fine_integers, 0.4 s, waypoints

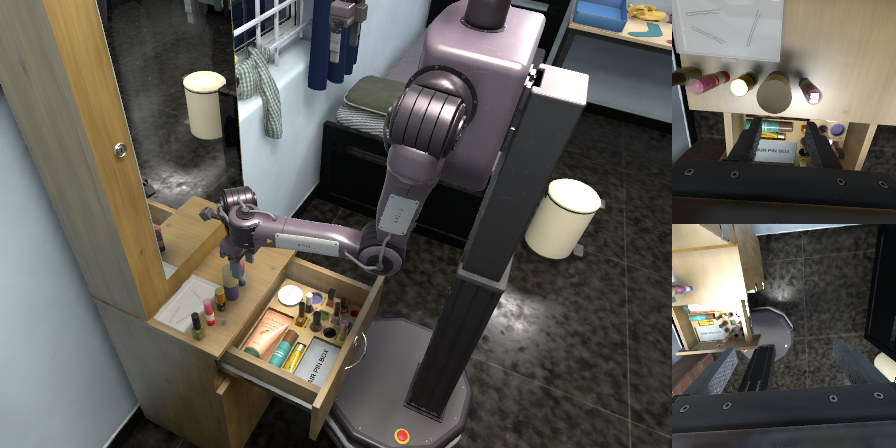R 391 -210 1241, 0 0 -100, 0 -100 0, 110. L 432 236 836, 1 0 -100, 0 -100 0, 49. Base. Camera -35 886 1730, 25 -69 -68, -91 -41 8
39135,-20988,124142,-31409,10,32,11000,43240,23564,83565,-31409,11,-84,4887,0,0,0

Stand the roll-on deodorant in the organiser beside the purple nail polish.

39208,-20891,124135,-31420,10,18,11000,46671,24743,83643,-31371,3,2,4886,6,0,-2
